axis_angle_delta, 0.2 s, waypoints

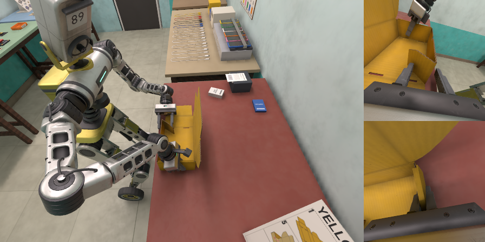R 448 -276 32, 37 1 -93, 3 -100 0, 9. L 348 -57 33, 1 -94 -34, -100 -2 0, 54. Base. Camera 504 -599 731, -8 64 -77, 100 4 -7

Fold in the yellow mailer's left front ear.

right position: 0.0 0.1 -0.2; rotation: 0.20 0.92 -0.32 0.3; gripper: 0.0
left position: 0.2 -0.1 0.0; rotation: 0.03 0.23 -0.97 0.1; gripper: 1.4
